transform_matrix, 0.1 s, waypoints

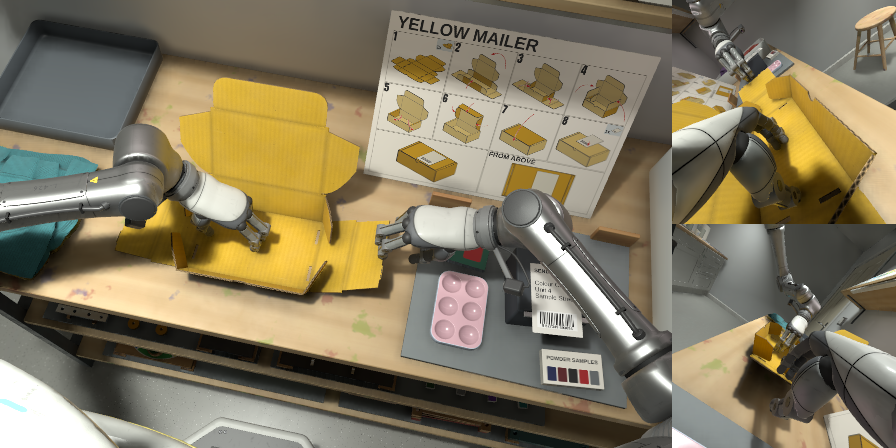R 499 -232 76, 0 38 -93, -1 93 38, 38, tips 14 24 134, 25 78 136, 6 78 135, -11 44 71. L 497 58 18, 1 -1 -100, -1 100 -1, 66, tips 12 -8 133, 26 -92 135, 7 -90 135, -11 -44 70. Base. Camera 101 -188 969, 43 7 -90, 20 -98 2
right matrix: -1.000 -0.013 -0.004 0.499 -0.014 0.925 0.379 -0.232 -0.001 0.379 -0.925 0.076; gripper: 0.038; thumb: 0.014 0.024 0.134; index: 0.025 0.078 0.136; middle: 0.006 0.078 0.135; ring: -0.011 0.044 0.071
left matrix: -1.000 -0.012 0.005 0.497 -0.012 1.000 -0.010 0.058 -0.005 -0.010 -1.000 0.018; gripper: 0.066; thumb: 0.012 -0.008 0.133; index: 0.026 -0.092 0.135; middle: 0.007 -0.090 0.135; ring: -0.011 -0.044 0.070
base: 0.000 0.000 0.000

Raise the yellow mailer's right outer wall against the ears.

right matrix: -1.000 -0.012 -0.005 0.493 -0.013 0.926 0.378 -0.204 0.000 0.378 -0.926 0.057; gripper: 0.028; thumb: 0.015 0.029 0.134; index: 0.025 0.073 0.136; middle: 0.006 0.073 0.135
left matrix: -1.000 -0.011 0.002 0.496 -0.011 1.000 0.000 0.060 -0.002 0.000 -1.000 0.006; gripper: 0.063; thumb: 0.012 -0.012 0.134; index: 0.026 -0.092 0.136; middle: 0.007 -0.091 0.135; ring: -0.011 -0.044 0.069
base: 0.000 0.001 0.000
